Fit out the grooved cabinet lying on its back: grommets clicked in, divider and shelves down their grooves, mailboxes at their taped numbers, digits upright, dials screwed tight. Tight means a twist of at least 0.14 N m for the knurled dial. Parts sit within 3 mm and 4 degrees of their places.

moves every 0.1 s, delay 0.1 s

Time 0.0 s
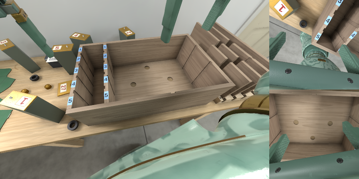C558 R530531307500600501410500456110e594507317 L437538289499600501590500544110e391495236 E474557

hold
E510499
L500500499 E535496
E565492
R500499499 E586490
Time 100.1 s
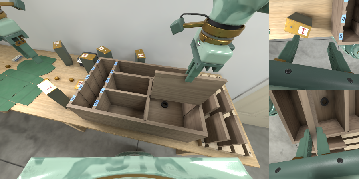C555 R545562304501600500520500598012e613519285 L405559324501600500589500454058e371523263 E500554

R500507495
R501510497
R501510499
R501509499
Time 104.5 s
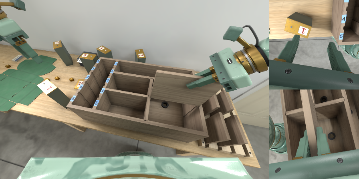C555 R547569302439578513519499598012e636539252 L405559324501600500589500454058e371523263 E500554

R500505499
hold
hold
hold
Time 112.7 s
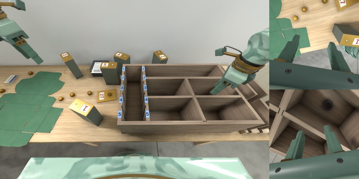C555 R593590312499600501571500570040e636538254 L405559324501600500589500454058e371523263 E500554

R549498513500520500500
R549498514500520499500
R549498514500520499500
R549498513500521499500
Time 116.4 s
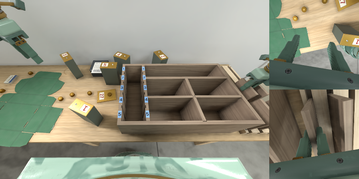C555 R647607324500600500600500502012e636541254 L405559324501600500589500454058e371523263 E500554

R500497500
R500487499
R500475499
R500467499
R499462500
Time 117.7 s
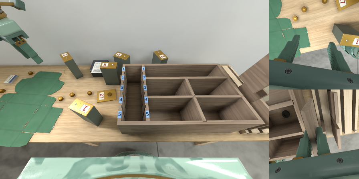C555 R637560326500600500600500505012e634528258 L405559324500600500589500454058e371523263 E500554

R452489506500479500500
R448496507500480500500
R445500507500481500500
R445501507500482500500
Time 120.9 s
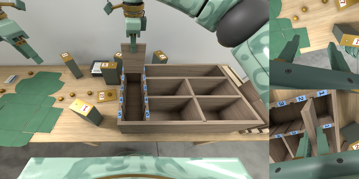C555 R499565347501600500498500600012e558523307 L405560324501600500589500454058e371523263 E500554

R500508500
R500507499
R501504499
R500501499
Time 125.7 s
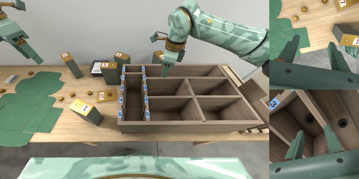C555 R540586333501600501540499592040e599540298 L405560324501600500589499454058e371523263 E500554

R553502481499516499500
R553502480500516499500
R553502480500516499500
R553502481499516500500
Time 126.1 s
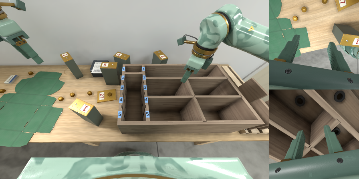C555 R562586325501600501560499580040e618542284 L405560324501600500589499454058e371523263 E500554

R552502481499516500500
R552501481499516500500
R553501481500517499500
R552501481500516499500
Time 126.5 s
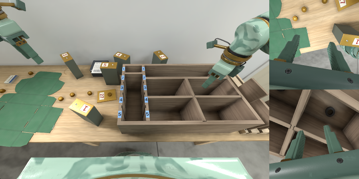C555 R584587317500600500577500563040e631541265 L405560324501600500589499454058e371523263 E500554

R552501481499516500500
R551501481500516500500
R552501481500516499500
R552500481500515499500
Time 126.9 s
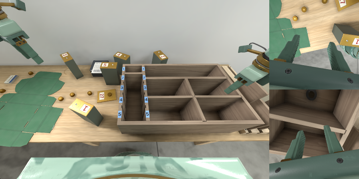C555 R607587309500600500590500543040e638539246 L405560324501600500589499454058e371523263 E500554

R551500482500515500500
R550501482500516500500
R551501482500516500500
R548500483500515500500
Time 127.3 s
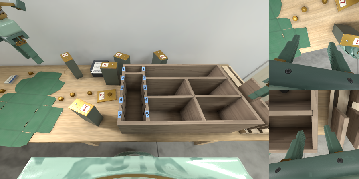C555 R632588300500600500598500518040e639535228 L405560324501600500589500454058e371523263 E500554

R542500485500513500500
R532500489500510499500
R522500492500506499500e500503496
R511500496e500503499
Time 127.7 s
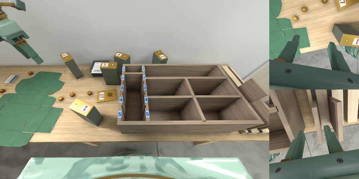C555 R646588295500600500600500503040e639533223 L405559324501600500589500454058e371523263 E500554

R503500499500501500500
hold
hold
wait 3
R499499501
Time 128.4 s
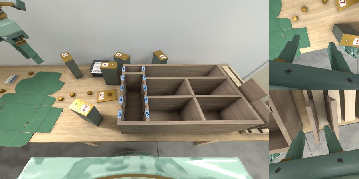C555 R647588294500600500600500502040e639534222 L405559324501600500589500454058e371523263 E500554

hold
R500500500
hold
R500502498
R499512495
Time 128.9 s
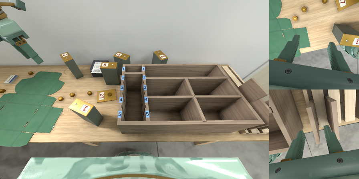C555 R647588295500600500600500502040e639534223 L405559324501600500589500454058e371523263 E500554

R498523492
R499525493
R499522496
R499520498
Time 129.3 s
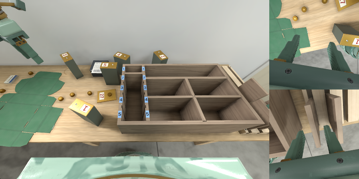C555 R647596292500600500600500502040e639534221 L405559324501600500589500454058e371523263 E500554

R500520499
R500519500
R500517500
R500510500
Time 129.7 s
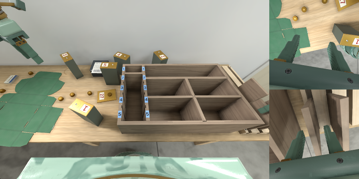C555 R647606292500600500600500502040e639535222 L405559324501600500589500454058e371523263 E500554

hold
hold
hold
R500500500500500500460
hold
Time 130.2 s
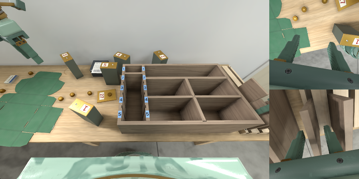C555 R647607292500600500600500502040e639535222 L405559324501600500589500454058e371523263 E500554

hold
hold
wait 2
R500493499
R500482499
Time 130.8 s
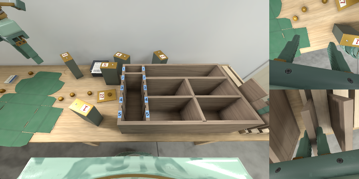C555 R647608292500600500600500502012e639535222 L405559324501600500589500454058e371523263 E500554

R500472499
R499467499e500500497
R500462500
R500455500
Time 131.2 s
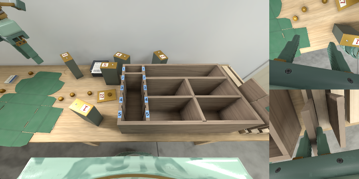C555 R647598292500600500600500502012e639534220 L405560324500600500589500454058e371523263 E500554

R498450499
R496448500
R490449502500499500500
R481452504
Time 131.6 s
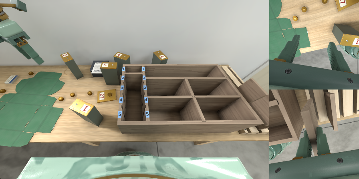C555 R646574292500600500600500501012e639532222 L405560324500600500589500454058e371524264 E500554

R472459507500496500500
R465470509500491500500
R459481511500485500500
R453489512500480500500
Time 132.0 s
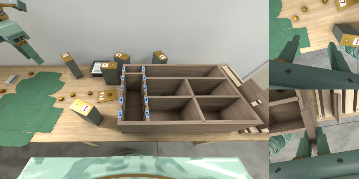C555 R635560295500600500600500508012e639532228 L405560324500600500589500454058e371524264 E500554

R451496513499479500500
R450500513499482500500
R449502513500484501500
R449502513500484501500
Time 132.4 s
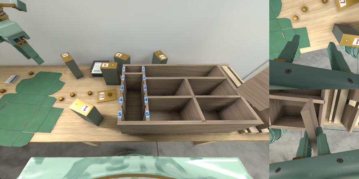C555 R614557301501600500593499536012e638536242 L405560324500600500589500454058e371524264 E500554

R449502513500484501500e490498538
R449501514500484500500e488494538
R449501514500484500500e485493539
R449501513500485501500e482494539
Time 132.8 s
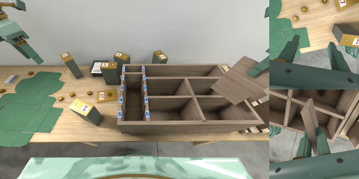C555 R592558306501600500582500557012e634536258 L405559324501600500589500454058e371523263 E500554

R449502513501485501500e479492538
R448502513500484501500e477490537
R449502514500484501500e473490537
R448502514500484501500e468493538
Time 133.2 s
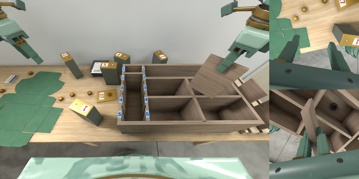C555 R567559313501600500564500576012e622531279 L405559324500600500589500454058e371523263 E500554

R448502514500485501500
R449502514500485501500
R448502514501484501500
R448502514501484501500
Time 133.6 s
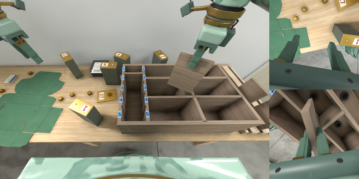C555 R548559318501600499548500588012e610529291 L405559324500600500589500454058e371523263 E500554

R449502514500484501500
R449503514500485501500e455499522
R448502514501485501500e453499519
R448502514501484501500e453497515
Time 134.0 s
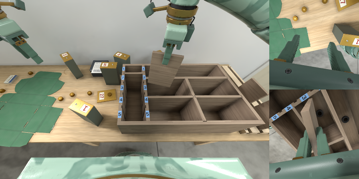C555 R526561324501600499526501597012e591528302 L405559324500600500589500454058e371523263 E500554

R453502512500486501500
R460502511500488501500
R470501509501491501500
R479501506501494501500
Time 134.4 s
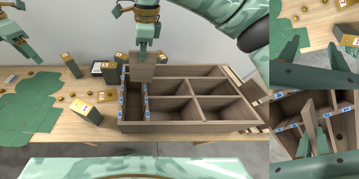C555 R505562329501600499503501600012e569525307 L405559324500600500589500454058e371523263 E500554

R489501503501497501500
R496500501
hold
hold
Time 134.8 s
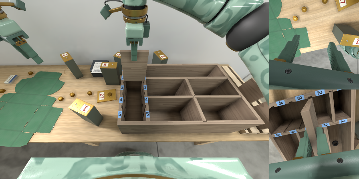C555 R500562331500600501499499600012e566525307 L405559324501600500589500454058e371523263 E500554

hold
R498504499
R497509498
R498510498500499499500
R499509498
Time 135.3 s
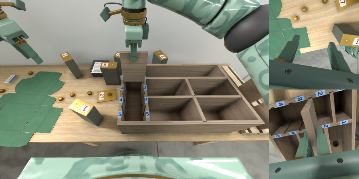C555 R500564330500600500499500600012e566527307 L405559324501600500589500454058e371523263 E500554

R499509499
R500508499
hold
hold
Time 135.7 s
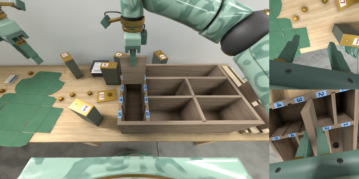C555 R499569330501600501498499600012e566529308 L405559324501600500589500454058e371523263 E500554

R500499499
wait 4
R501499498
hold
hold
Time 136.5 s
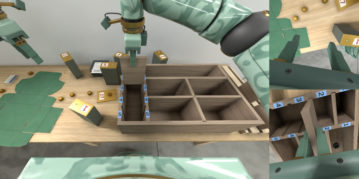C555 R499569330501600501498499600012e566529308 L405559324501600500589500454058e371523263 E500554

hold
R500514499
R500530499e503524501
R500539499e502531501
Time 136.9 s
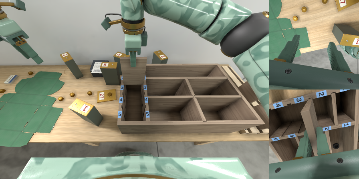C555 R499573330501600501498499600012e567534308 L405559324501600500589500454058e371523263 E500554

R500541500
R500543500500501500500
R501542500
R501538499
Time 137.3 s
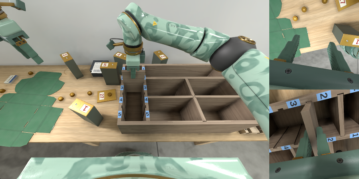C555 R499589330501600501498500600012e567544308 L405559324501600500589500454058e371523263 E500554

R500534500
R500525500
R500516500
R500512500
